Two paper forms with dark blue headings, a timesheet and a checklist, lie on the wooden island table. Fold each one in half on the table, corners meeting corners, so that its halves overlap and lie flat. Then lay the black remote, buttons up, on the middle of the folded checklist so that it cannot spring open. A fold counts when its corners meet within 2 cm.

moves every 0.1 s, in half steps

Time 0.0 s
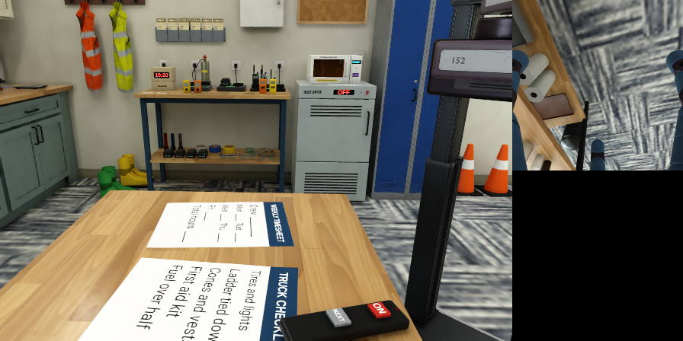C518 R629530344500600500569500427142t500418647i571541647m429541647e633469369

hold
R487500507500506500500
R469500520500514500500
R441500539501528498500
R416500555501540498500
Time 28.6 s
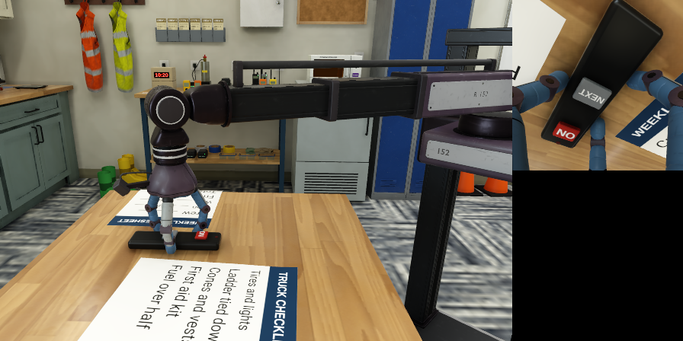C518 R462587413500600501502499600063t500459647i534520646m468519647e485526422

Rt500519495i480487493m521487492
Rt500522494i485487494m517486493
Rt500524493i491487496m511485495
Rt500521494i493487496m508484495
Ri494486496m507483495
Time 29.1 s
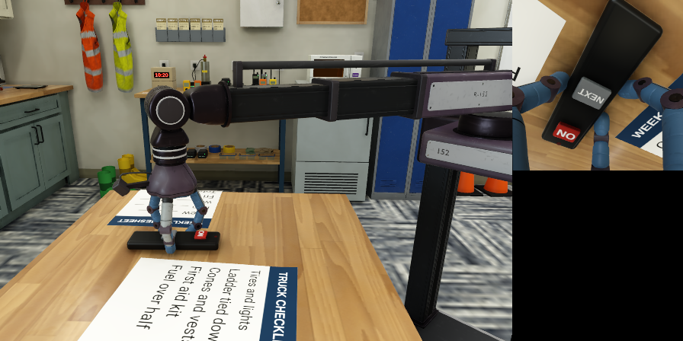C518 R462587413500600500502500600049t500460646i523518644m478518644e485526422

hold
Ri495485496m507482495
hold
Rt500522494i496485497m506482495
hold
Ri496486497m504482495
hold
Ri498486497m503482496
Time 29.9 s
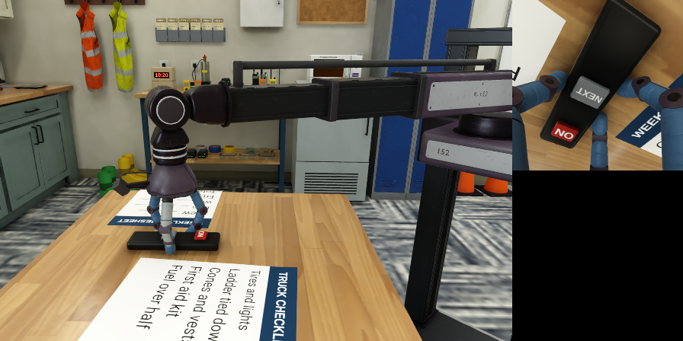C518 R462587413500600500502500600050t500458647i524516645m477516645e485526422

R500494500e500494500
R500484500i499485497e500484500
R500478500e500478500
R500482500e500482500
hold
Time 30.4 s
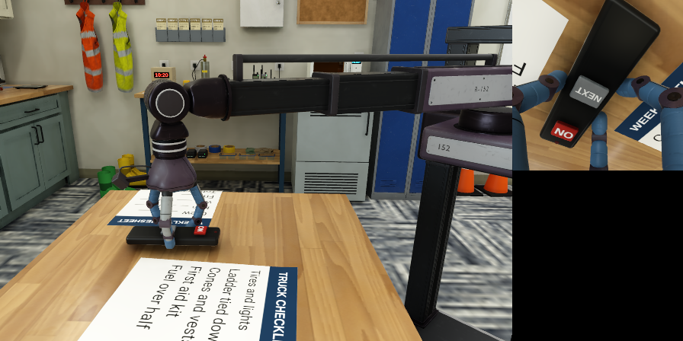C518 R462584413500600500502500600050t500458647i524515645m477516645e485523422

hold
hold
R474500523
R448500547498504499500
R427500565498506499500
R427500565498506499500
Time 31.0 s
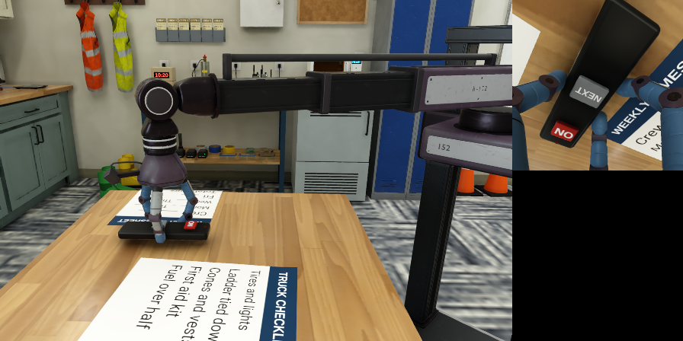C518 R455584419500600500504500600050t500458647i524515645m477516645e478523428

R452498545500504500500
R477498522
R494500506
R500500500
hold
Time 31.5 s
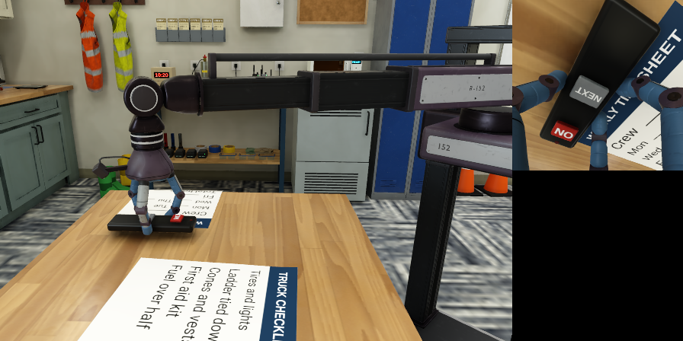C518 R449584425500600500505500600050t500458647i524515645m477516645e472523433

hold
R501506498e503508499
R500516500e503518499
R500522500e502522501
hold
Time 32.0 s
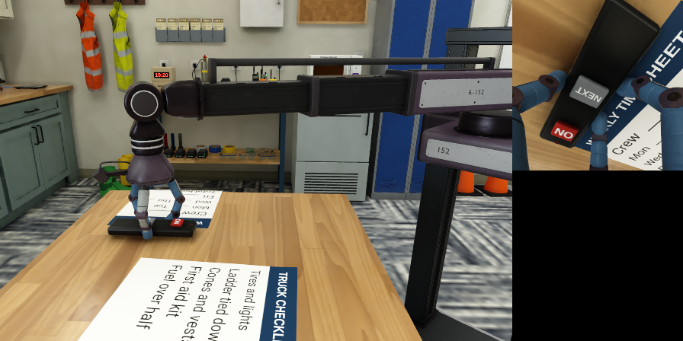C518 R449587425500600500505500600050t500458647i524515645m477516645e472525433

hold
Rt500524493i500486498
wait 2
R500500500t500513497i498495499m503494498
Rt500501500i500500499m499500500
Rt500499500i501500500m499500500
Rt500498500i502500500m498500500
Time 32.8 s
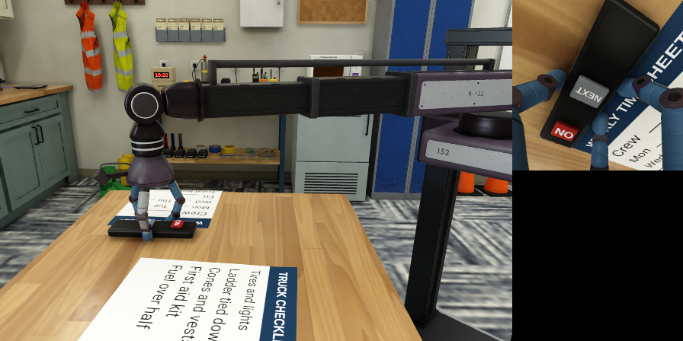C518 R449587425500600500505500600052t500456647i524517645m477517645e472526433

Rt500498500i503500500m498500500
Rt500498500i503501500m497501500
Rt500492500i514507501m485506501
Rt500490499i516508501m482508501
Rt500493500i514507501
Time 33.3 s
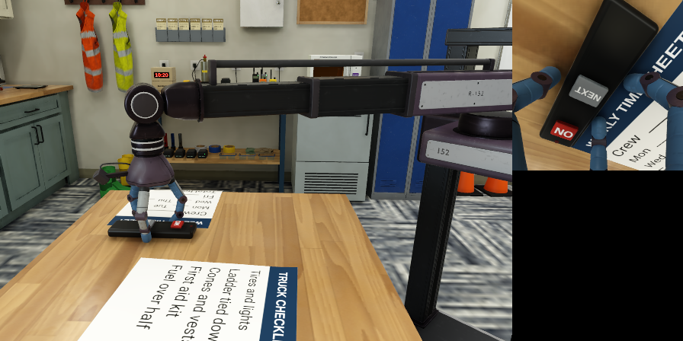C518 R449587425500600500505500600074t500448647i535522646m465522646e472526433

Rt500499500m491504501
Rt500503500
Rt500504500i502501500m498500500
hold
hold
Rm499500500
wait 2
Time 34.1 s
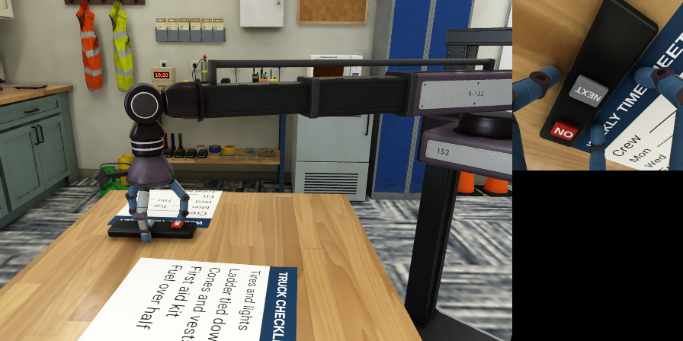C518 R449587425500600500505500600085t500449647i543525646m456525646e472526433

hold
R500496500
R500482500e503484499
R500466500e503466499
R500454500e503454499
R500454500e503456499
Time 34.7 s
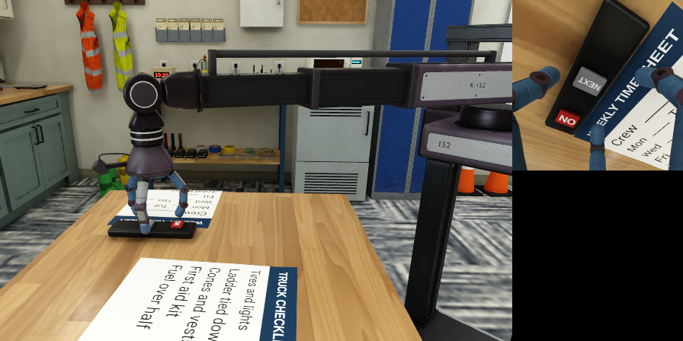C518 R449581425500600500505500600085t500449647i543526646m456525647e472521433

R500468500e502468501
hold
hold
hold
R501500519493500501500t500497500i504501500m497502500
R503500542486498501500t500491500i508504500m492505500
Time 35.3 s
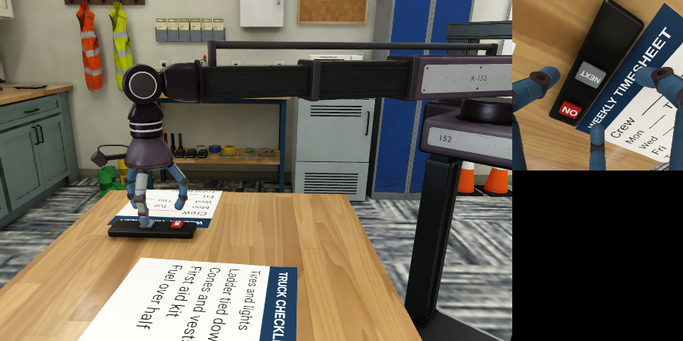C518 R449578425500600499505501600086t500449647i544526646m456525647e472517434

R505496577474496502500t500486500i513507500m488507500
R506492600465496502500t500485500i515509500m485509500
R507486615461496502500t500483500i516509500m484509500
R508480617460496504500t500482500i516509500m484509500
R506476616460496504500t500489500
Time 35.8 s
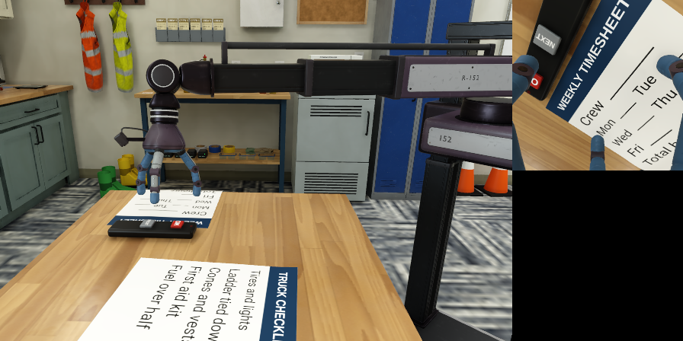C518 R450576446499597474502526597136t500424647i566538647m434538647e476517465

R506472616460496504500t500494500
R506468616460496504500
R506462616460494504500
R507458615460496504500
R506454612461496505500
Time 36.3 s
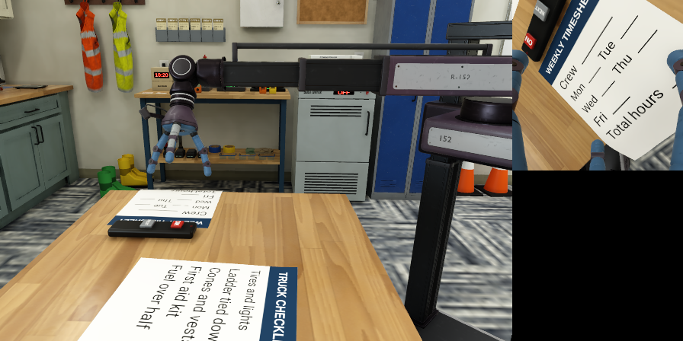C518 R452569471497584446497554584142t500418647i571541646m429541647e479517502

R507452610461496505500
R507448608461496505500
R507446608463496505500
R506444605464498504500
R505452589470498505500
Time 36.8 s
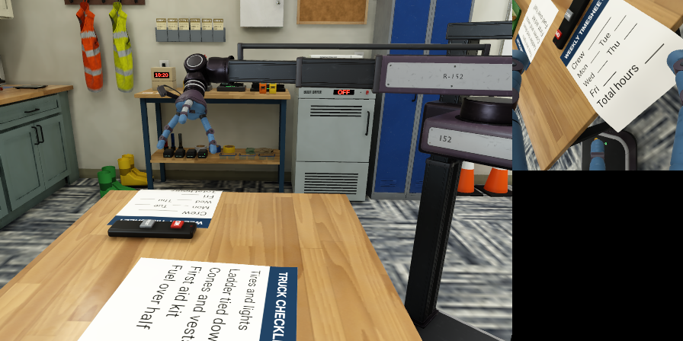C518 R454557494495564424493576565142t500418647i571541646m429541647e481517535

R504462565476498503500
R501476537
hold
hold
hold
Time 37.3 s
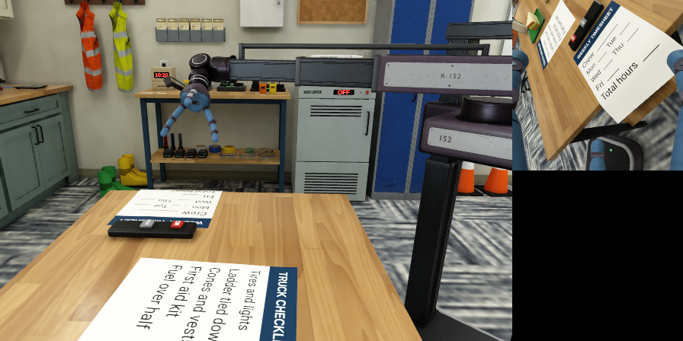C518 R455551503495556417491582556142t500418647i571541646m429541647e482517546

R501500498i507504496m497502498
Rm505497501
Ri507504496m508496503
Ri506503497
Rm508496503
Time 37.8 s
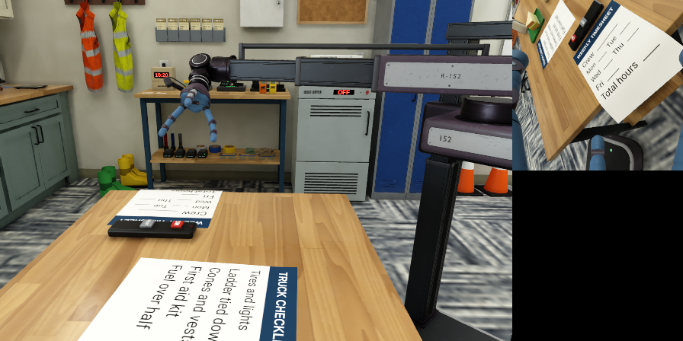C518 R455551503495556417491582556142t500418647i580546642m435538649e482517546

Rm508495502
Rm508495502
Rm508495502
Rm508495502
Rm508495502
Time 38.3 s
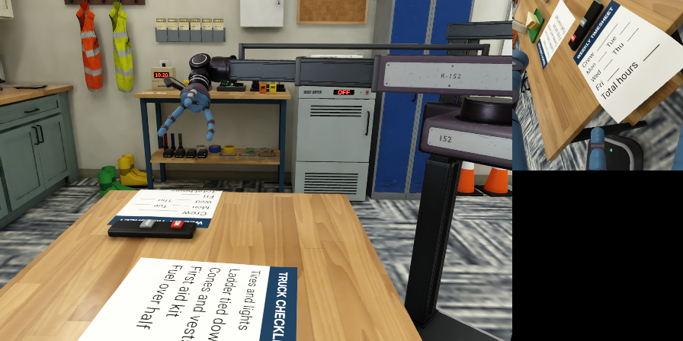C518 R455551503495556417491582556142t500418647i581546641m447531652e482517546

Rm508495501
Rm508496501
Rm508496501
R500500500m508496500
R500504500t500500499m508495500
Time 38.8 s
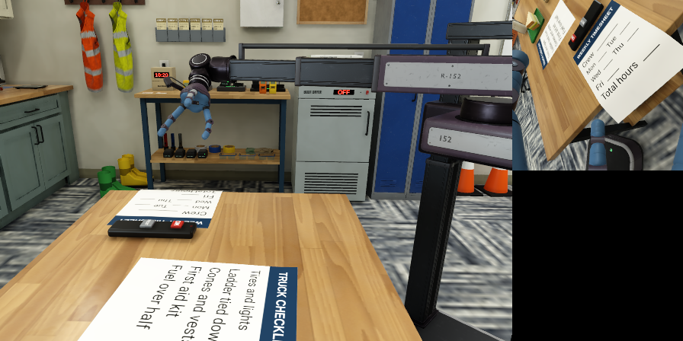C518 R455551503495556417491582556133t500418647i581546641m459524653e482517546

R500514500m508495500e500514500
R500528500m508495500e500528500
R500542500m508495499e500542500
R500554500t500500501m508496499e501550498
R500564500t500501501m508496499e500554496
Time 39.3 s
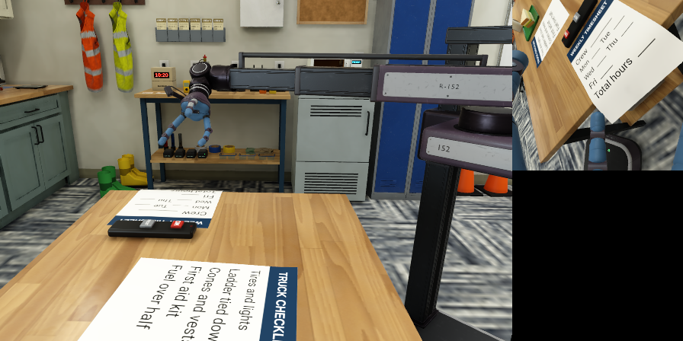C518 R455559503495556417491582556124t500418647i582546641m470517653e482523546

R500568500t500500501m508496499e500554496
R500562500t500498499m507495498e501554498
R500562500m507495498e501554498
R500558500t500498499m507495498e500554500
R500562500m507496498e501554498
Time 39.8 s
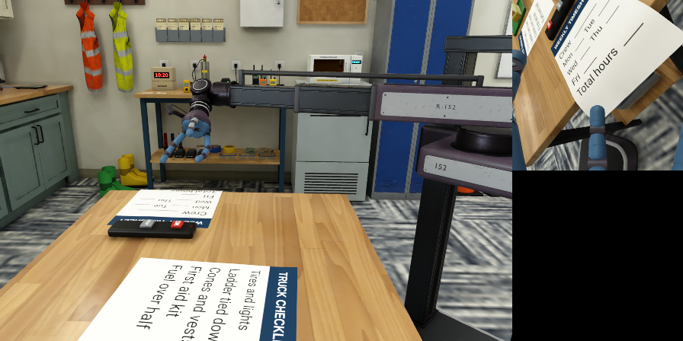C518 R455572503495557418491581558117t500416646i582546641m481511650e482536545

R500560500m507496497e501554498
R500560500t500499500m507496497e500554500
R500562500m507496497e501554498
R500560500m507496497e500554500
R500560500m507496497e500554500
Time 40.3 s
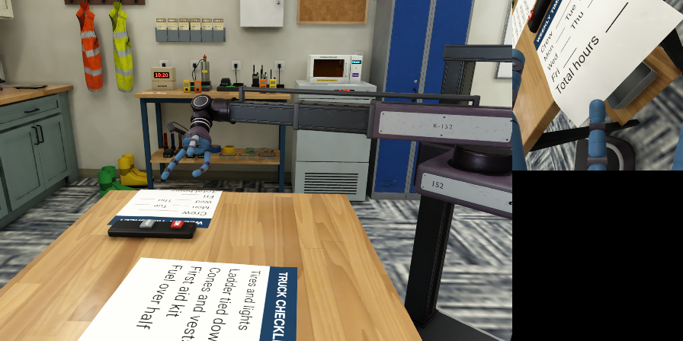C518 R455585503495558418491581558110t500415646i582546641m491505646e482548545

R500558500m507496496e500554500
R500560500t500499500m507496496e500554500
R500560500e500554500
R500558500e500554500
R500554500e501554503
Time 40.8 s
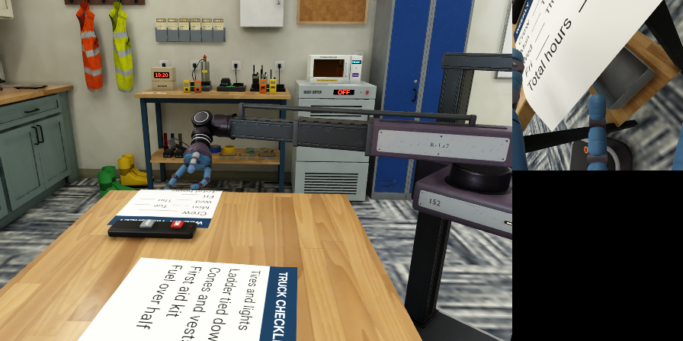C518 R455597503495557418491581557105t500414646i582546641m498501642e482561545

R500544500e500550504
R500530500e501536503
hold
hold
hold
R500500482
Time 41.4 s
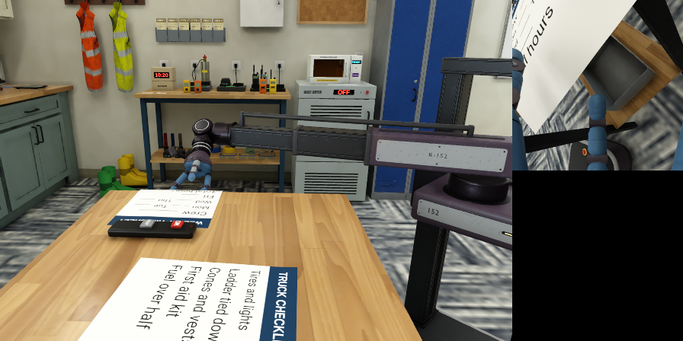C518 R455602503495556417491582556105t500414646i582546641m499501642e482568546

R499500463
R498500449
R498500447
R498500447
R499500450
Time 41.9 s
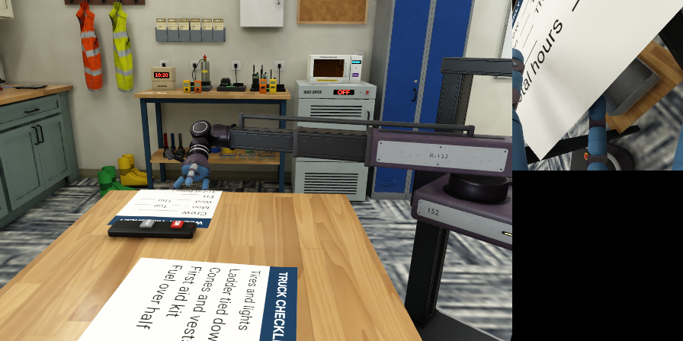C518 R454602493495556417491582556105t500414646i582546641m499501642e481568537

R498500465
hold
hold
hold
hold
R500490500e499492502
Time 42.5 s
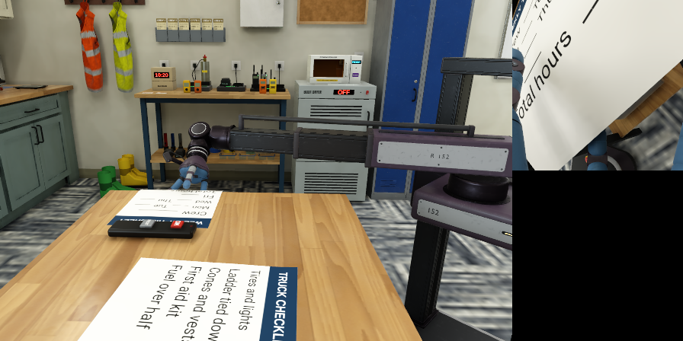C518 R454602489495556417491582556105t500414646i582546641m499501642e481568533

R500474500e499476502
R500456500e499458502
R500440500e500448504
R500432500e499446506
R500432500e499446506
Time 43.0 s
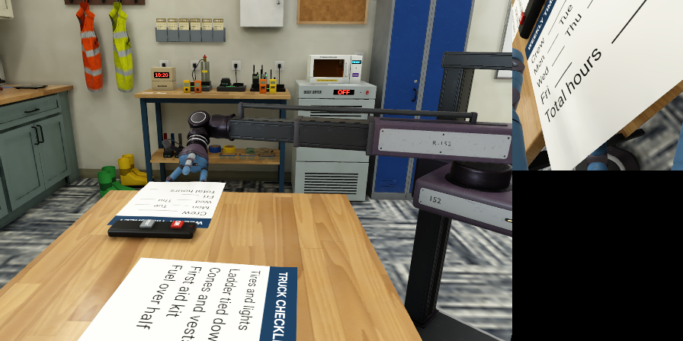C518 R454592489495555416491583555105t500414646i582546641m499501642e481559534

R500436500e499446502
R500444500e500446500
R500458500e499450497
R500476500
hold
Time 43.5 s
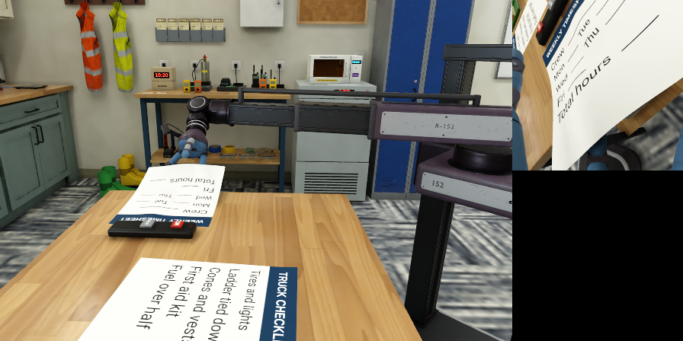C518 R454582489495556417491582556105t500414646i582546641m499501642e481548533

hold
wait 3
Rt500496498
Rt500511505
Rt500511505
hold
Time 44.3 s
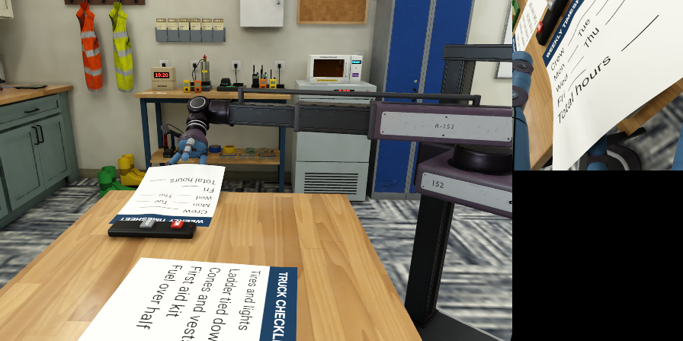C518 R454582489495556417491582556099t500422650i582546641m499501642e481548533

Rt500511504
Rt500511504
Rt500511503
Rt500512503
Rt500512503
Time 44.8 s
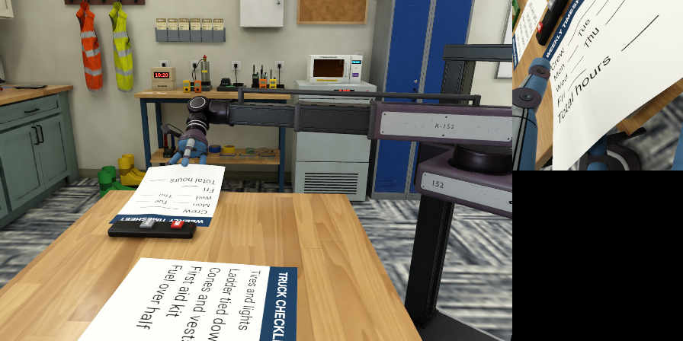C518 R454582489495556417491582556089t500439655i582546641m499501642e481548533

Rt500512502
Rt500512502
Rt500512501
Rt500512501
Rt500510501
